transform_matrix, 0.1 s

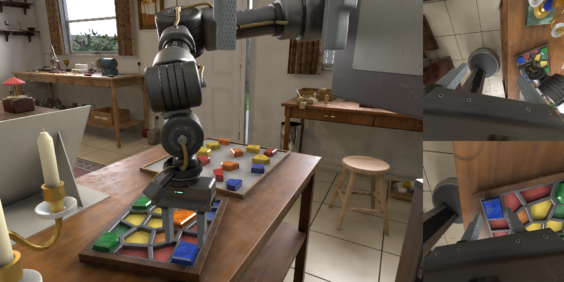R 468 -72 64, 0 0 -100, 91 -41 0, 53. L 401 149 418, 0 0 -100, 49 -87 0, 110. Base. Camera 506 419 406, -17 -94 -29, -98 18 0
right matrix: 0.410 0.912 0.002 0.468 0.912 -0.410 0.002 -0.072 0.002 0.001 -1.000 0.064; gripper: 0.053
left matrix: 0.872 0.490 0.002 0.401 0.490 -0.872 -0.002 0.149 0.001 0.003 -1.000 0.418; gripper: 0.110
base: 0.000 0.000 0.000

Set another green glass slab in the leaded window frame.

right matrix: 0.540 0.842 -0.003 0.465 0.842 -0.540 0.008 -0.097 0.005 -0.007 -1.000 0.074
left matrix: 0.872 0.490 0.002 0.401 0.490 -0.872 -0.001 0.148 0.001 0.002 -1.000 0.418
